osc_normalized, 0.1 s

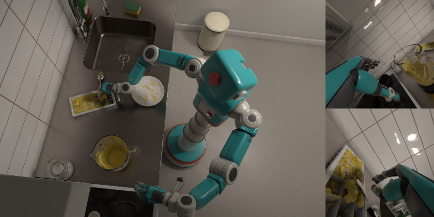R 383 -432 88, 34 -42 -84, 63 -56 54, 6, tips 9 23 80, 16 37 84, 6 40 85, -7 27 42, -14 27 37. L 486 88 333, 10 -51 -86, -60 65 -46, 63, tips 10 8 81, 14 -69 82, 3 -70 83, -8 -70 80, -19 -69 68. Camera 484 107 1153, -26 -24 -94, -77 63 5

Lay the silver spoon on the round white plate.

[0.015, -0.016, -0.033, 0.000, 0.000, 0.000, 0.36, 0.000, 0.000, 0.000, 0.000, 0.000, 0.000, 0.000, 0.000, 0.000, 0.000, 0.000, 0.000, -0.002, 0.000, 0.006, 0.000, 0.000, 0.000, 0.000, 0.000, 0.000, -1.00, 0.000, 0.000, 0.000, 0.000, 0.000, 0.000, 0.000, 0.000, 0.000, 0.000, 0.000, 0.000, 0.000, 0.000, 0.000]
